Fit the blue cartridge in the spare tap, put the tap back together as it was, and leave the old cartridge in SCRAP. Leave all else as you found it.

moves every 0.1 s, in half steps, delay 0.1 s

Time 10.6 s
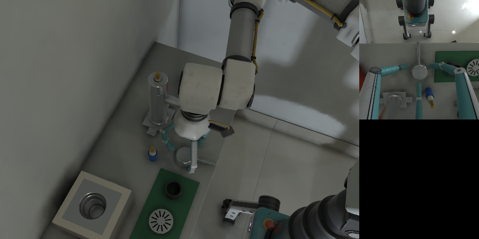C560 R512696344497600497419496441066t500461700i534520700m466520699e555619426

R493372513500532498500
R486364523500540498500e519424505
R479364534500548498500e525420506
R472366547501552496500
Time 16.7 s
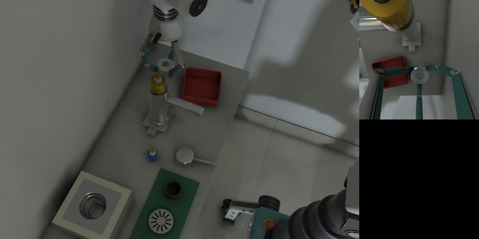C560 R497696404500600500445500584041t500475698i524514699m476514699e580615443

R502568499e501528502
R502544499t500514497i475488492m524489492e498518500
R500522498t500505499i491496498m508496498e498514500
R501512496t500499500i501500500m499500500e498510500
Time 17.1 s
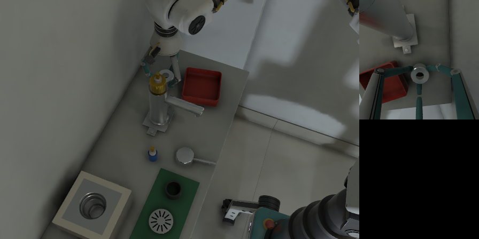C560 R498704405500600500449500586042t500475698i524515699m476515699e580618443

Rt500499500i501501500m499501500
Rt500498500i501501500m499501500
Rt500498500i501501500m499501500
Rt500494500i505503500m496503500
Rt500492501i505503500m495503500
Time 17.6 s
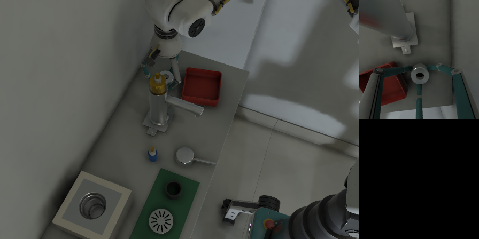C560 R497705404500600500449500586049t500471698i527516699m473517699e580619443

Rt500493501
R502496499
R502484499i501500500
R502464499t500499500
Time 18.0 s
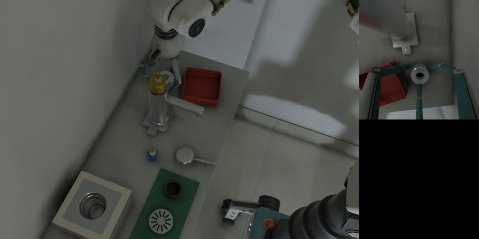C560 R498705404500600500449500586060t500464699i531519699m469519699e580619443

R501438496500504500500
R501416496500508500500
R500394492500516500500t500503500i497498500m503498500
R501376488500524500500t500508499i490494498m509494499e499446494
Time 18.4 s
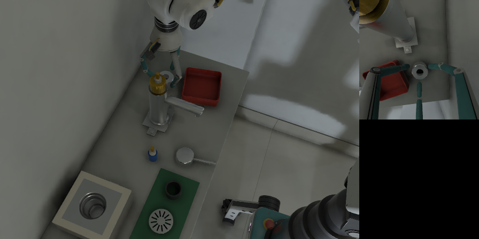C560 R497695404500600500452500588060t500463699i532518699m469519699e581615443

R499366479500532498500t500503500i496497500m503497500
R497362468500540498500t500497501i503502501m497501501
R494364455500544498500t500495501
R493368443500546500500
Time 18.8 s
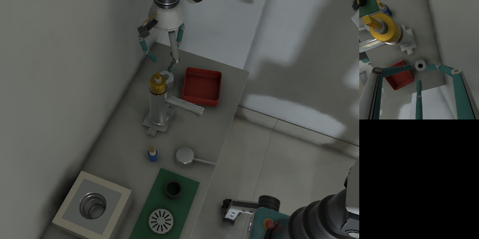C560 R497674401500600500469500595054t500466700i529516699m471516699e579604441

R491380426500548500500e467436465
R489396409500548500500e461434457
R486422396500544500500
R486454389500538500500
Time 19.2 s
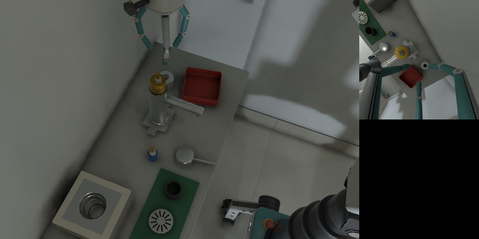C560 R495655389500600500495500600059t500464700i531518700m469518700e572594434

R488492406500530500500
R493526435500524500500
R498556465500518500500
R499576485500512500500
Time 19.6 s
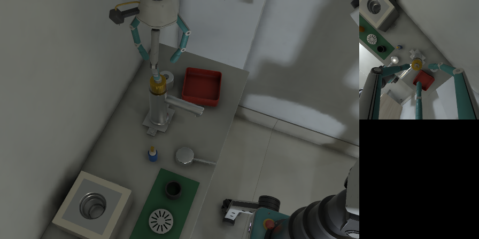C560 R493654375500600500513500599059t500464700i531518700m469518700e566592429

R501572494500508500500
R500556498
R503534497
R503518497
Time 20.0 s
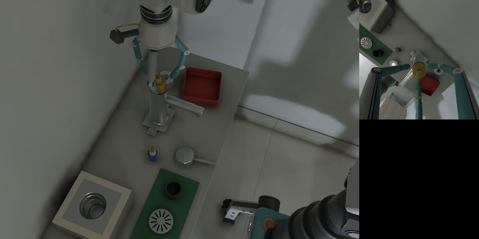C560 R493666374500600500517500598059t500464700i531518700m469518700e565597430

hold
hold
hold
Rt500504500i497498500m503498500
R500498498t500509500i492495500m508496500
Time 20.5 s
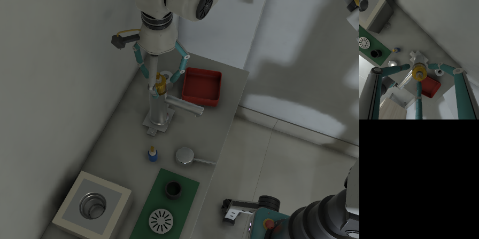C560 R493667374500600500517500598059t500464700i531518700m469518700e565597431

Rt500512500i489494500m511494500
Rt500511497i486492496m514492496
Rt500501500i498499500m501499500
Rt500506499i492495498m507496499
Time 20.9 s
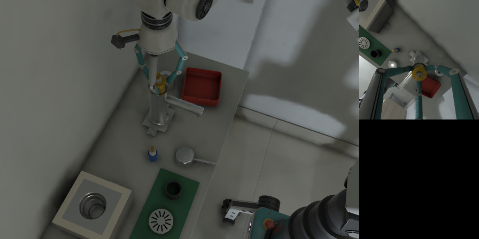C560 R493667374500600500517500599037t500475699i522513700m479512699e565597431

Rt500521494i474485491m525486491
Rt500535487i457475480m542476480
Rt500537485i455474477m544475477
Rt500531488i460477480m539478481
Rt500528490i463479483m536480483
Rt500526491i465480484m534481485
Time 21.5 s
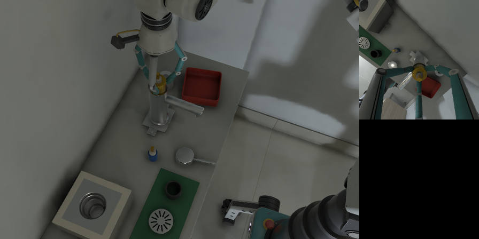C560 R493667374500600500517500599034t500477698i521512699m480511699e565597431

Rt500525491i466480485m533482485
Rt500525492m533482486
Ri467481486
R502496499500494500500i466481485
R500496498500484500500
R500496498500470500500t500524492i467481486m532483486
R502496499500458500500e501504502
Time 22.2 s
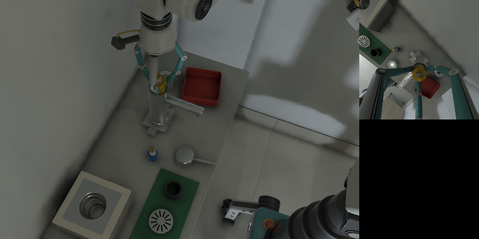C560 R493667374500600500507500600034t500477698i521513699m480511699e565598431

R502496499500444500500
R502498499500428500500
R500498498500404500500
R500498498500380500500e497518503
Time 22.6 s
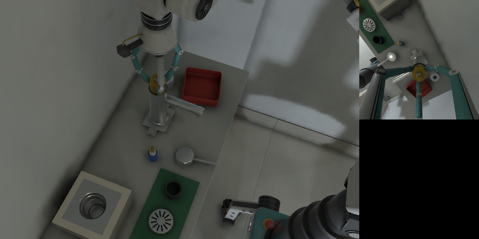C560 R493667374500600500464500593034t500477698i521513699m480511699e565599431

R500496498500360500500
R500496498500350500500m534484486
R501498496500346498500e498522501
R501498496500344498500
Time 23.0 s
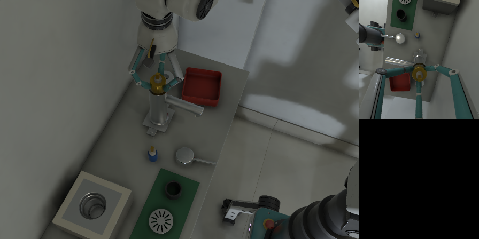C560 R493667374500600500411500546034t500477698i521513699m480511699e564603432

R501498496500344498500
R501498496500344500500e499518504
R501498496500346500500
R501498496500346500500
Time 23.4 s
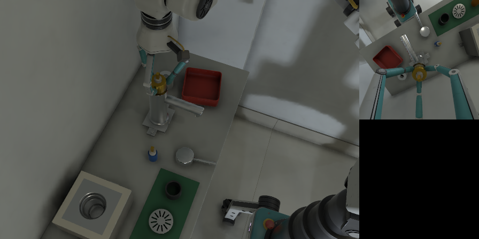C560 R493667375500600500408500461034t500477698i521513699m480512699e564605432

R501498496500344498500
R501496494500344498500e496520501
R503496495500344498500
R503496495500344500500e500514502
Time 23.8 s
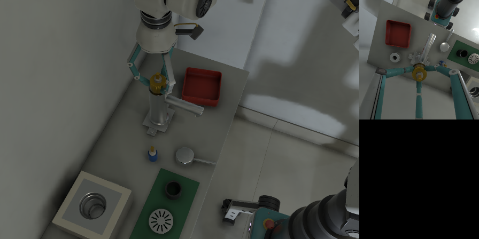C560 R493667375500600500482500402034t500477698i521513699m480512699e563609432

R503496495502344500500
R503494495502344500500
R503494495502346500500t500523493m534485486e500514502
R503494497500346500500
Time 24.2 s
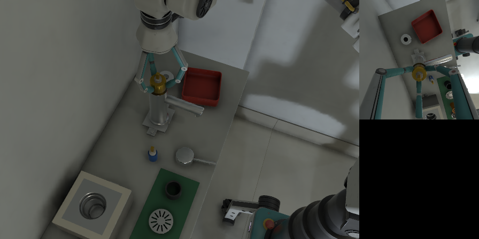C560 R493667374500600500556500417034t500477698i521512699m480512699e562611432

R505494497500344500500
R505494497500344500500
R503492497502344500500e498510500
R503492497502346500500t500523493i469482487m532486487
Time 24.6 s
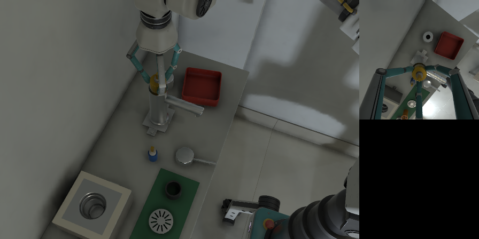C560 R493667374500600500599500490034t500477698i521512699m480512699e562614432

R503492497502376500500
R502492499500422500500
Rt500522493
Ri469483487
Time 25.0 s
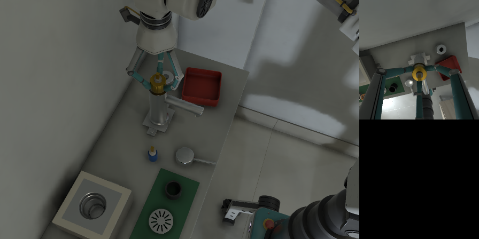C560 R493667374500600500590500543034t500477698i521512699m480512699e561615431

hold
hold
R502496499500502500500t500515496i477487492m523489492
R502498499500508500500t500504499i493496498m507497498
R502498499500528500500t500499500i501500500m499500500
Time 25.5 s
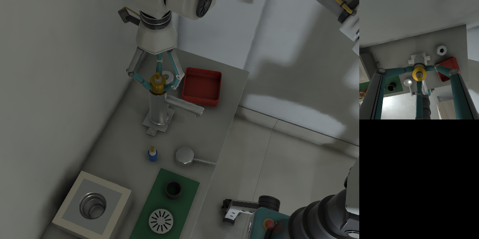C560 R493667374500600500590500543035t500476699i522512700m480512699e561615431

R502498499500556500500t500499500i501501500m499501500
R502498499502594500500t500499500i501502500m499501500e505490503
R503498497502626500500t500498500i501502500m498501500
R503498497502646500500t500497500i503502500m496501500
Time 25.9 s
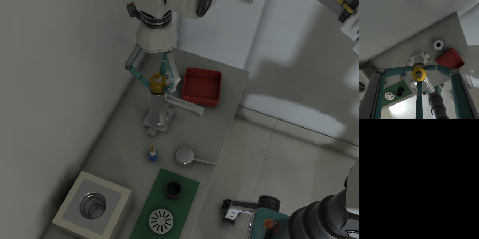C560 R493667375500600500600500500041t500473699i523514700m478514699e562614432

R501498496500654500500t500497500m497501500e507484504
R501498496500658502500i503501500m497501500
R500498498500658502500
R501498496500658500500t500499500
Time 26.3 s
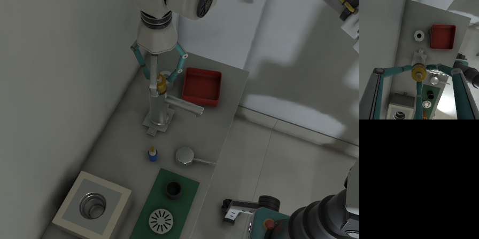C560 R493667374500600500564500423048t500471699i527515700m474515699e562611432

R501498496500658500500e504488501
R501498496500658500500
R503496497500658500500e506482501
R503496497500658500500
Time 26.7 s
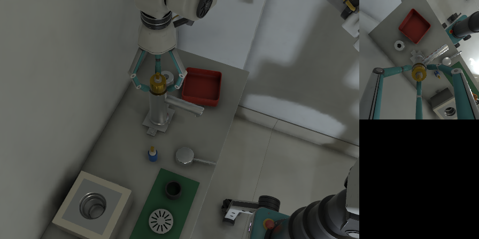C560 R493667374500600500469500405048t500470699i527515700m474515700e563609432

R502498499500658500500
R500498498500660500500e508480502
R501498496500660500500
R501498496500658500500
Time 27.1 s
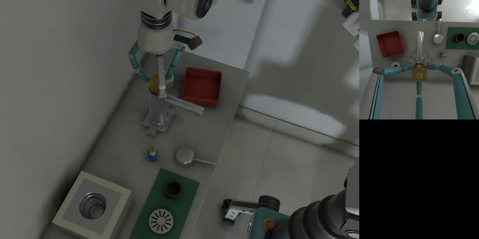C560 R493667374500600500406500466048t500470699i527515700m474515700e563605432

R501498496500658500500
R500498498500658500500
R500496498500658502500
R502496499501658502500e510474500
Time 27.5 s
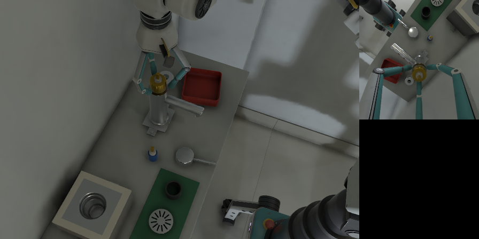C560 R493667374500600500414500552048t500470699i527515700m474515700e564603431

R502498499502658500500
R503498497500658500500
R501498496500654500500e507476498
R500498498500624500500
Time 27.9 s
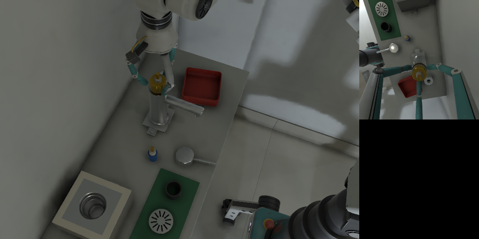C560 R493667374500600500475500597048t500470699i527515700m474515700e565599431

R500496498500588500500t500502501i497499500m502499500
R503498497500552500500t500504501i495498500m504497500
Rt500504500
Rt500506500i495497500m504498500
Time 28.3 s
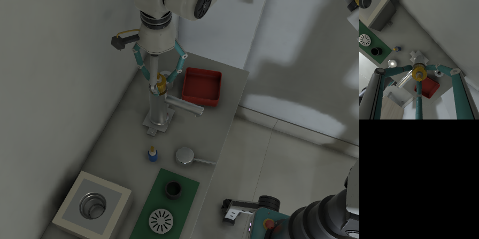C560 R493667374500600500516500599041t500473700i523514700m477513699e565597430

R501496496502492500500t500505499i494496499m505497499
R501496496500448500500t500516495i480488493m519490493
R500498498500400500500t500522492i472484488m526485489
R502498499500366500500i473483489m526486490e499522506
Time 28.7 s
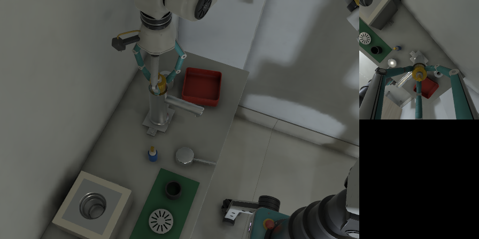C560 R493667374501600500494500600035t500477699i520514699m479511699e565598431

R502496499500350500500t500518494i476483490m524488491
R503496497500346500500m525489491
R500496498500344500500t500519494i477482490e501522506
R501496496500344500500i476481490m526488491
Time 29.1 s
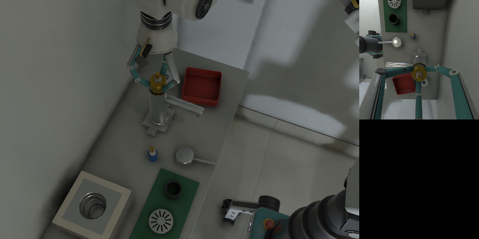C560 R493667374500600500420500561035t500477698i520514699m479511699e564602431

R501496496500342500500
R501496496500342500500
R501496496500342500500t500521494i474480489m528487490e499518504
R501496496500344500500t500519494i476481490m526489491
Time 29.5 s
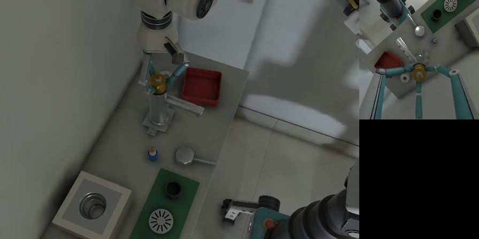C560 R493667375500600500403500476034t500477698i520513699m479511699e564605432

R501496496500344498500t500522493i473479488m529487489
R501496496500344498500t500524492i470478486m532485487
R503496495500344498500t500527490i466476483m536483484e498516501
R503494495500344500500i467476484m535483485
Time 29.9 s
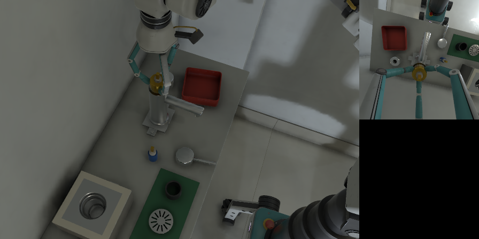C560 R493667375500600500467500406034t500477698i520513699m480511698e563608432

R503494495500342500500
R503494495500342500500t500528490i466475483m537483484
R503494495500342500500e500514502
R505494497502344500500
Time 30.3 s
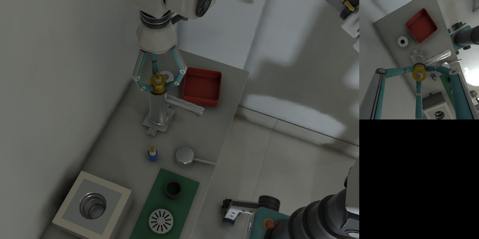C560 R493667374500600500553500415034t500477698i520513699m480511699e562611432

R505492497502344500500
R505492497502344500500
R505492497500342500500e500514502
R505492497500342500500e504486501
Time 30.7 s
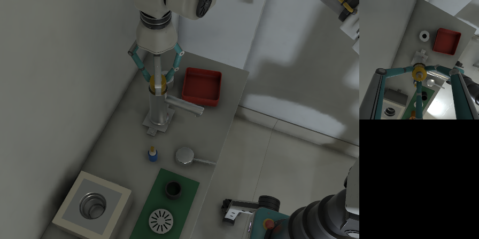C560 R493667374500600500597500476034t500477698i520513699m480511699e562613432

R502490499500352500500e504484501
R502490499502392500500t500527490i466475483m535484485e504486501
Re503498503
hold
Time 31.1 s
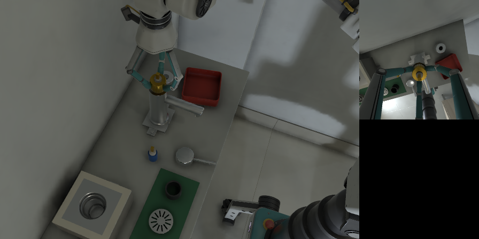C560 R493666374500600500590500543034t500477698i521512699m481512699e562611432

Rt500528490i465475482m535483484
hold
R502492499500500500500i464475482m536482484
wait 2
R502494499500502500500t500515496i481487493m519491494
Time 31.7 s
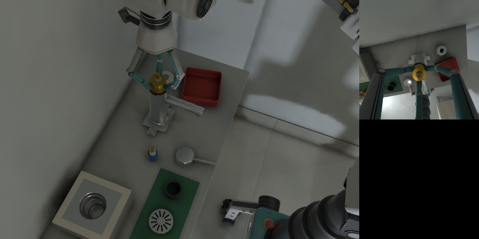C560 R493666374500600500590499544034t500477698i521512699m481511699e562611432

R502496499500508500500t500501500i500500501m500500501
R502496499500530502500t500499500i501500500m499501500
R502498499500556502500t500499500i501501500m499501500
R502498499500594500500t500499499i501501499m499501499e504490501
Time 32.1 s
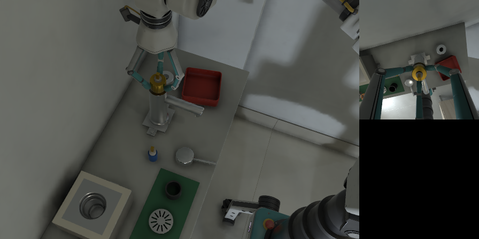C560 R493666374500600500595500532039t500474699i523513700m478513699e562611432

R500498498500626500500t500498499i502502499m498500499
R501498496500646500500t500497500i503502500m497501500
R501498496500656500500m498501500e506482501
R503498497500658500500m498501500
